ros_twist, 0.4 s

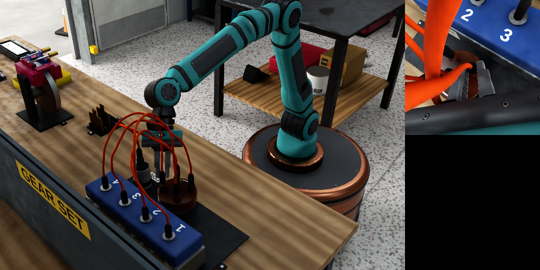R 823 433 141, 23 56 -80, 93 -37 0, 15. Camera 1065 1336 929, -30 -76 -58, -93 38 -1

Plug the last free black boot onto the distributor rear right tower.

twist: {linear: {x: 0.001, y: 0.000, z: -0.029}, angular: {x: -0.02, y: 0.00, z: 0.36}}
gripper: {position: 0.000}
